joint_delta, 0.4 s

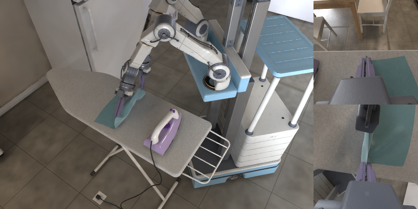R joints -27 32 120 16 16 -38, 646 19 970, 14 16 -98, 76 -65 1, 2. L joints -15 45 106 -81 38 135, 800 200 981, 43 52 -74, 76 -65 0, 2. Torso joints 793. Camera 731 1100 2035, -10 -66 -75, -98 19 -3

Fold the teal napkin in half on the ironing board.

R558575431540502404499 L481603340580522417498
